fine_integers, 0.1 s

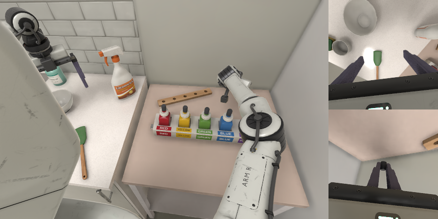R 781 -444 944, 60 -40 -69, 56 83 0, 18. L 537 262 1098, 0 0 -100, 64 -77 0, 128. Base. Camera 98 -192 1538, 64 12 -76, 12 -99 -6
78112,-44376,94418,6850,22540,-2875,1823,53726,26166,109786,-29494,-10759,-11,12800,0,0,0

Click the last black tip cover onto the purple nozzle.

76537,-44396,98982,7370,22444,-3082,727,53691,26155,109803,-29495,-10757,-17,12800,16,4,3
